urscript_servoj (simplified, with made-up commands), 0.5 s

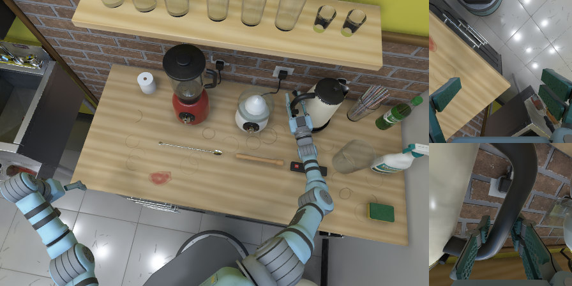R joints 0 52 44 37 32 6, 422 -697 1074, 89 -44 6, 44 86 -27, 34. L joints 68 0 46 0 -114 0, 554 209 1122, 0 0 -100, 0 100 0, 120. Torso joints 493. Camera 177 -128 2026, 27 -19 -94, -57 -82 0
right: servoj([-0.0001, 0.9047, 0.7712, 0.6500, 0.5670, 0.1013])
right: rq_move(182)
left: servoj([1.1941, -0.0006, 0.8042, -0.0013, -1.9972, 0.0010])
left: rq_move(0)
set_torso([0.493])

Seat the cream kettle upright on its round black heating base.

right: servoj([-0.0030, 0.9059, 0.8156, 0.7351, 0.5172, -0.0359])
right: rq_move(255)
left: servoj([1.1883, 0.0066, 0.8162, 0.0057, -2.0036, -0.0029])
